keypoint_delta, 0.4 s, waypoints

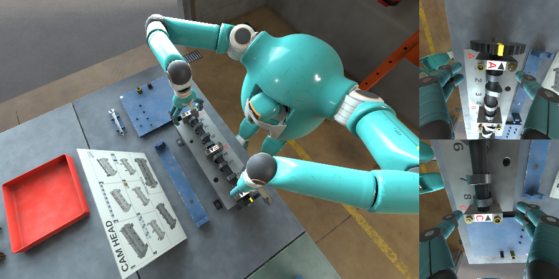R -94 664 413, 0 100 0, -85 0 -53, 95, tips 0 -57 145, 12 56 147, -12 55 146. L 117 664 120, 0 100 0, -84 0 -54, 95, tips 0 57 145, 12 -56 147, -12 -55 146. Base. Camera 822, -1 91 41, 100 1 0

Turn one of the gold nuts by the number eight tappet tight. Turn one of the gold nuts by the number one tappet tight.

R481499517496501496503500502t500501500i500500500m500500500 L522500483502499504495500499t500500500i500500500m500500500 B500500500
